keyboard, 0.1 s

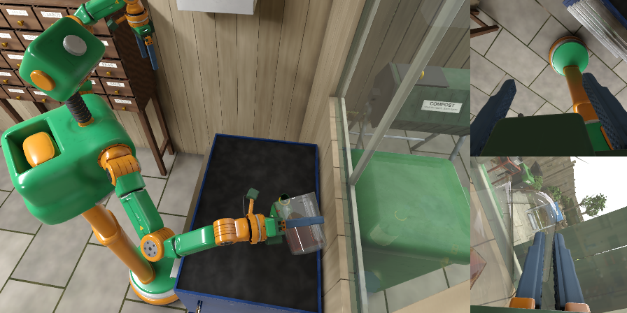R 192 653 307, 98 9 17, 15 -88 -45, 9. L -314 588 898, 0 100 0, 59 0 -81, 80. Camera 976, -1 79 61, 100 1 0

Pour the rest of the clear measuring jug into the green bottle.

R> a1 r3 w3 k1 x9
